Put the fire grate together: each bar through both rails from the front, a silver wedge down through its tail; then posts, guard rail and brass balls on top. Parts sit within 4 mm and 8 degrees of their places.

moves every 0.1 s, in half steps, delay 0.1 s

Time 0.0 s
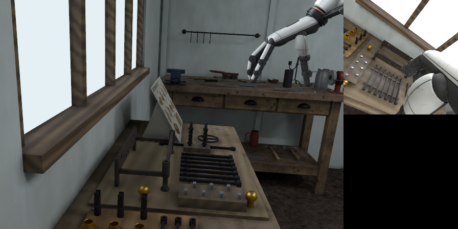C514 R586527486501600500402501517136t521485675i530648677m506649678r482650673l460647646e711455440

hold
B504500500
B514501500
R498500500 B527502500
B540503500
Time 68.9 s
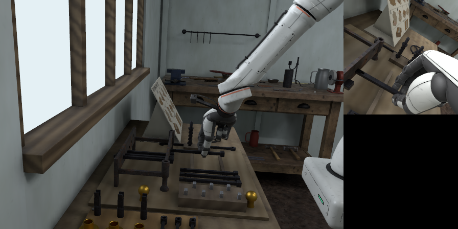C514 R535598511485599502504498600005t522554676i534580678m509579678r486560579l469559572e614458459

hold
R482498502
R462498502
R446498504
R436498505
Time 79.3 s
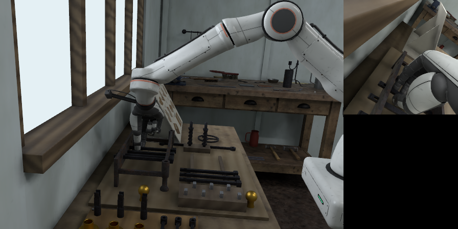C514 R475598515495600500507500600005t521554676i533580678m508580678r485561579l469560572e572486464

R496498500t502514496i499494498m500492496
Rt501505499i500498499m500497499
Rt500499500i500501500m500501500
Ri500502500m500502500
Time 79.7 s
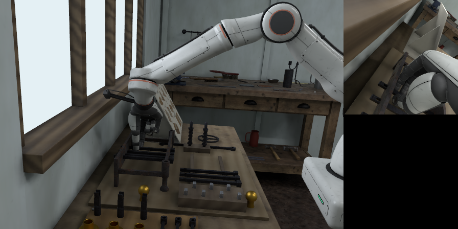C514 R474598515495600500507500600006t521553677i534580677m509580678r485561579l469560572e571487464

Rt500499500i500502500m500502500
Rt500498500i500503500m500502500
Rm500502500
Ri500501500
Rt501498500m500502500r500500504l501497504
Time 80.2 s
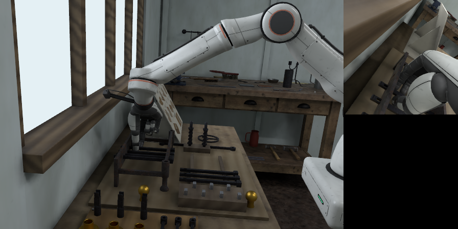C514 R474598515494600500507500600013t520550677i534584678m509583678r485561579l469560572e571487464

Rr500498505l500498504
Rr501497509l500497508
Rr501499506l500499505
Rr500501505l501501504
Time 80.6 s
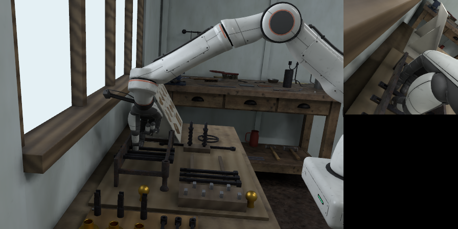C514 R474598515494600500507500600014t521549677i534584678m509585678r486558587l469556579e571487464

Rr499500503l501500502
hold
R502494500l501499501
R502478500r500499501l501499501
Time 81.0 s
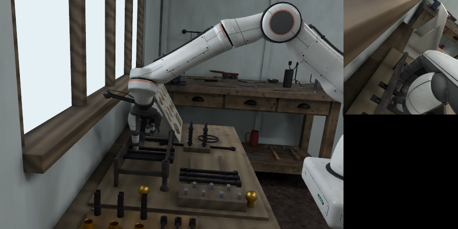C514 R474598515494600500507500600014t521549677i534584678m509585678r485558591l469556582e571487464

R504454500r500499501
R510428497500500502500r500500502l500500502
R519412494r500500502
R537414490500500502500
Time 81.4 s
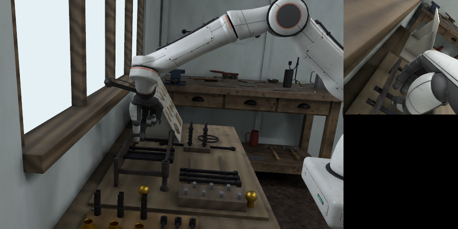C514 R475586515493600500507500600015t521548677i534584678m509585678r486557592l469556584e575483464

R553430484500500502500
R572454478l501500500
R586476473500500500500
R595498470500500502500i500500501
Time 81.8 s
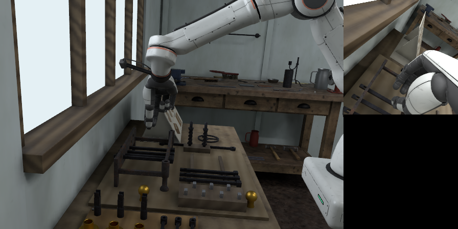C514 R488573511492600501506500600015t521548677i534584678m509585678r486557593l470556584e588471461

R601514469
R602530471498502500500
R598538472498502500500
R597544470500500500500
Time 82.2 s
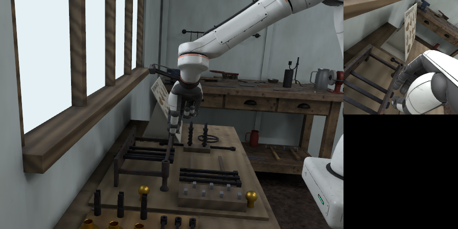C514 R509578504489599501507500600015t521548677i534584679m509585678r486557593l470556584e604461457

R593548470500500500500
R594554472
R590556475500502500500
R584554475500500502500
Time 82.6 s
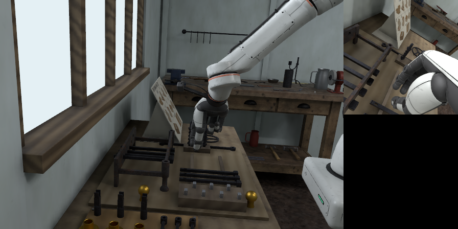C514 R529589498488599501507499600015t521548677i534584679m509585678r486557593l470556584e615458455

R576552476
R560542482
R539528488498502500500
R519514494
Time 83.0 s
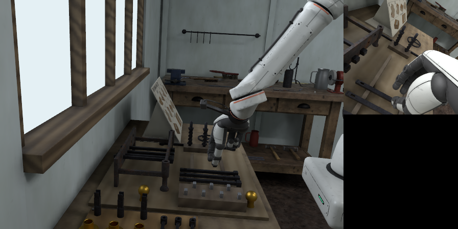C514 R543599493486599502507499600015t521548677i534584679m509585678r486557593l470556584e620456454

R506504499
hold
hold
hold
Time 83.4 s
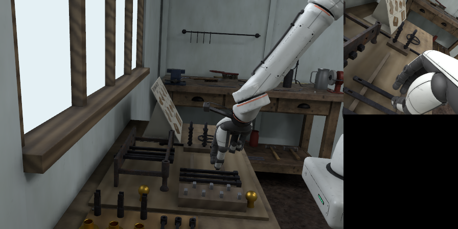C514 R545600493486599501507500600015t521548677i534584679m509585678r486557593l470556584e620456454

hold
hold
R500500502
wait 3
R502514500
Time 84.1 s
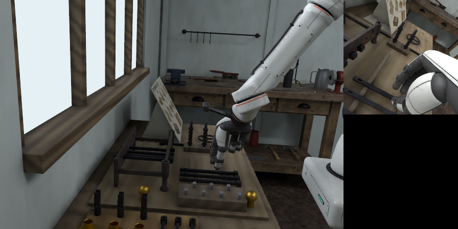C514 R545600493486599501507500600015t521548677i534584679m509585678r486557593l470556584e620456454

R502530500
R500536500
R500530500
R502516502
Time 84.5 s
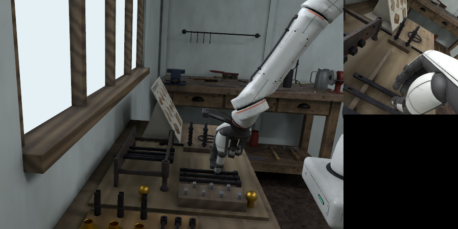C514 R545606493486599501507500600015t521548677i534584679m509585678r486557593l470556584e614458454

hold
R502498500
Rt500504500i500496500m500496500
Rt500506500i500493500m500494500
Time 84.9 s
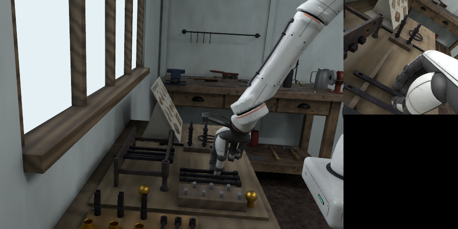C514 R545608493486599501507500600015t521548677i534584679m509585678r486557593l470556584e612458454

Rt500506500i500493500m500494500
Rt500500499i500495499m500494499
Rt501506498i499496498m500497498
Rt501514495i498493497m500495497r500500497l500500497
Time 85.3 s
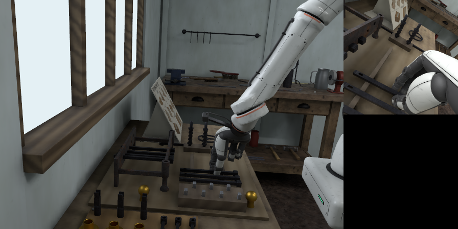C514 R545608493486599501507500600007t521551677i534579679m509579679r486557593l470556584e612458454

Rt502523493i498491497m500493496r500500496l501500496
Rt502523493m499492496r500500496l501501496
Rt502521493i498490496m499491496r500500496l501501496
Ri497489495r500501496
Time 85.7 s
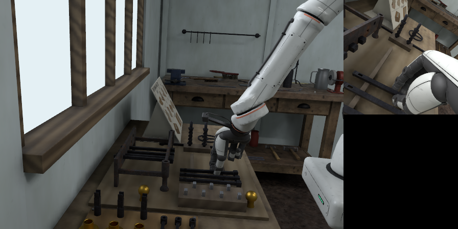C514 R545608493486599501507500600005t521553677i534578679m509579678r486557590l470556581e612458454

Rr500501496l501501497
Rr500501496l500501497
hold
R500496500t503520493i498489496r500501496l500501497
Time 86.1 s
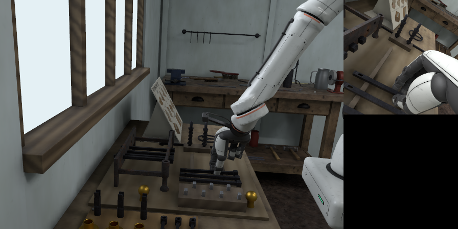C514 R545608493486599501507500600004t521553677i534578678m509579678r486558585l470558576e612458454

R500486500
R502476504
R503474514m499490495r499502498l500501498
R503478528
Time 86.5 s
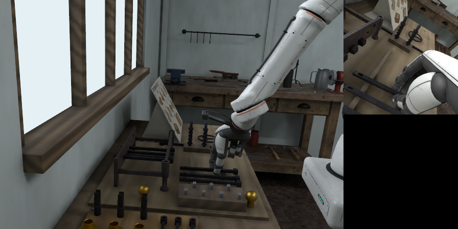C514 R545605493486599501507500600005t521553677i534578678m509580678r486559581l469559573e615458454

R501476550502502500500
R501472570
R496472581500504500500
R493472583
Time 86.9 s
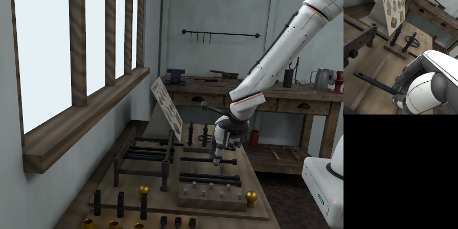C514 R545600504487599501508500600004t521553677i534578678m508579678r486560580l469560572e619457456

R485478570502504502500
R479484550
R473490527504502500500
R475494511
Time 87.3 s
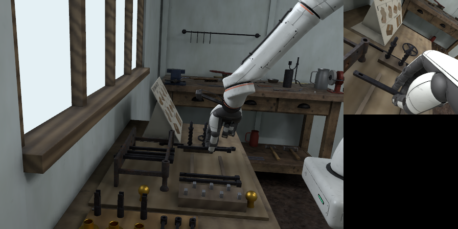C514 R542596518486599501510501599004t521553677i534578678m508579678r485560580l469560572e618457460

R484498502
hold
hold
R502496500500500502500
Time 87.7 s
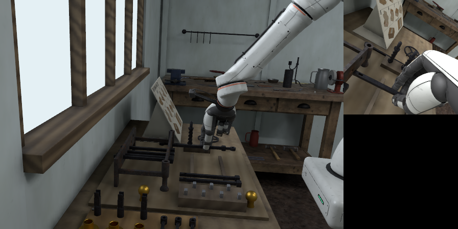C514 R538596520487599502511499599004t521553677i534578678m508579678r485560580l469560572e614458461

hold
hold
R500500500500498502500
R500500500500496504500
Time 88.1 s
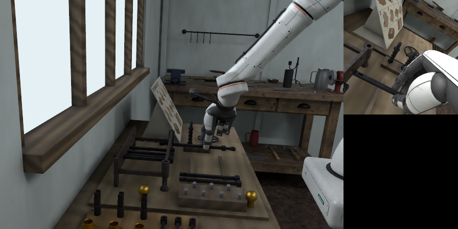C514 R538596520486599502511499599004t521553677i534578678m508579678r485560580l469560572e615458461

R498498500
R496496500
R494498501
R494498501
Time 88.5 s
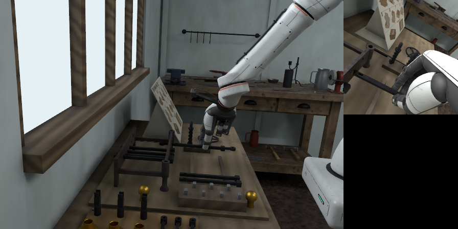C514 R537596520485599502509499600004t521553677i534578678m508579678r485560580l469560572e615458461

hold
hold
R504498500
R510498499
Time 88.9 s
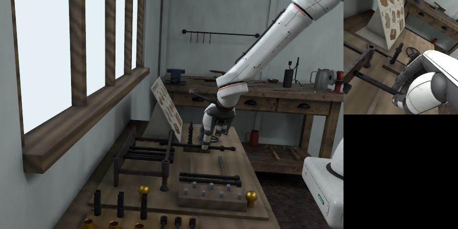C514 R537596520485599502509499600004t521553677i534578678m508579678r485560580l469560572e614458461

hold
hold
R502498500
hold
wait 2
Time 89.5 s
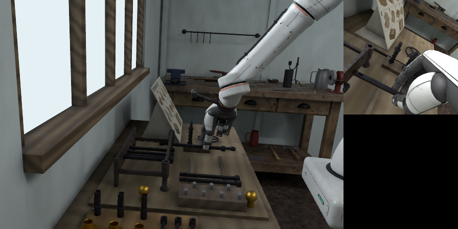C514 R538596520485599502509499600004t521553677i534578678m508579678r485560580l469560572e615458461

hold
R500496500
R498496500
R496498498
R494500499
R494498501
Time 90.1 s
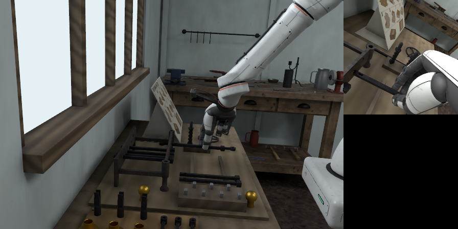C514 R537596520485599502509499600004t521553677i534578678m508579678r485560580l469560572e615458461

hold
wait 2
R500498500
R498498500
R482498500
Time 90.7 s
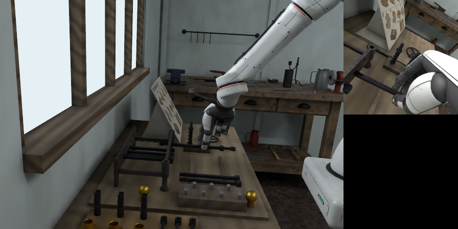C514 R536596520485599502509499600004t521553677i534578678m508579678r485560580l469560572e614458461

R464498502
R446498504
R436498505
R430496505
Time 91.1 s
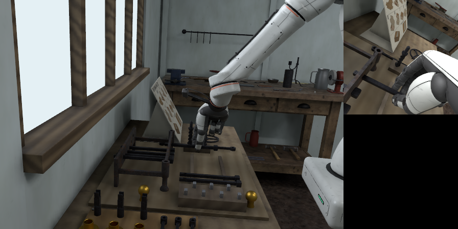C514 R529596520485599502509499600004t521553677i534578678m508579678r485560580l469560572e609460462

R434496505
R446496504
R462498502t502515495i498491497m500493497r500501500
R480498502t501505499i499497499m500498499
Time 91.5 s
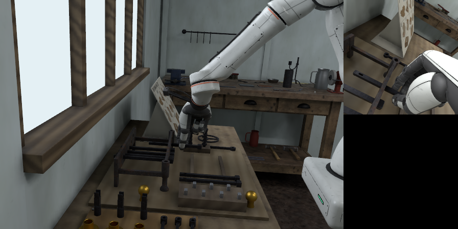C514 R515596521485599502509499600004t521553677i534578678m508579678r485560580l469560572e600464464

Rt500499500i500501500m500501500r500499500
Rt500499500i500501500m500501500r500499500
Rt500499500i500502500m500502500
Rt500498500i500502500m500502500
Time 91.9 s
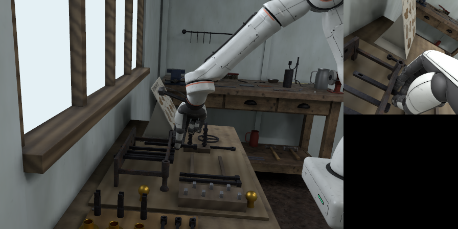C514 R512596522485599502509499600008t521551677i534580679m509581678r486560580l469560572e598465464

Rt500497500i500504500m500503500
Rr500500501l500500501
Rt500499500r500499503l500499502
Rr500498509l501497507
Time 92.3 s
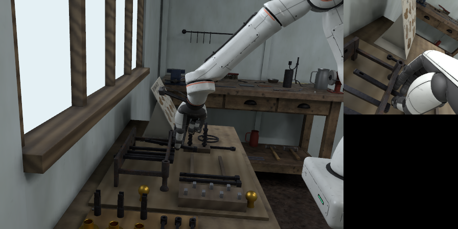C514 R512596522485599502509499600014t521548677i534584678m509584678r486560580l469560572e598465464

Rr500498507l501497509
Rl501499505
Rr500500503l500500504
Rr500500503
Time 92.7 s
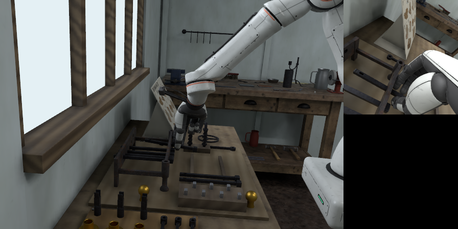C514 R512596522485599502509499600015t521548677i534584679m509584678r486557588l469556581e598465464

Rr500500503
Rr500500503l501500502
Rr500500503
R502498498l501499501
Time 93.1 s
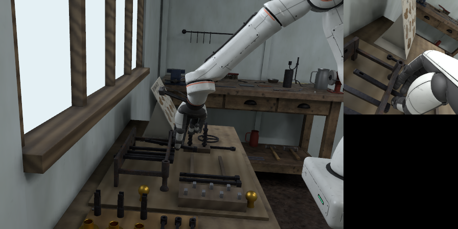C514 R512596522485599502509499600015t521548677i534584679m509584678r486557592l469556584e598465464

hold
hold
hold
R502478500
R502454500
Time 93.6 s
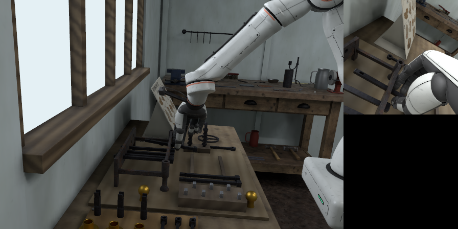C514 R512596521485599502509499600015t521548677i534584679m509584678r486557594l470555584e598465464

R502428500
R500410500
R496400500500500502500
R492404501500498502500
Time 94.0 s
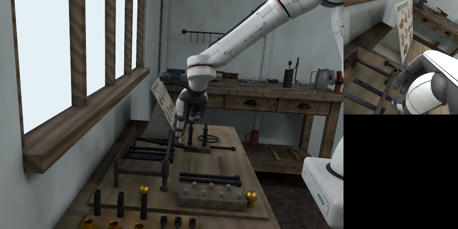C514 R512582521484599502509499600015t521548677i534584679m509584678r486557594l470555584e606461462

R486418501
R482440504
R474470503498500502500
R470496503
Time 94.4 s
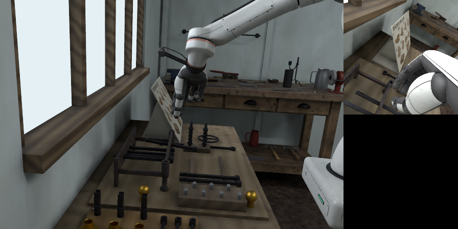C514 R509564522483599502508499600015t521548677i534584679m509584678r486557594l470555584e612459460

R468530503
R466556504500498502500
R466578504
R470588503500498504500
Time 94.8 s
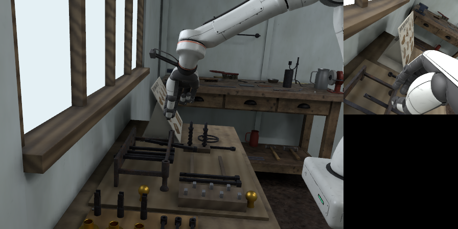C514 R501570522483598501508500600015t521548677i534584679m509584678r486557594l470555584e604462462

R480592502
R492584501500500504500
R498562500
R502544498
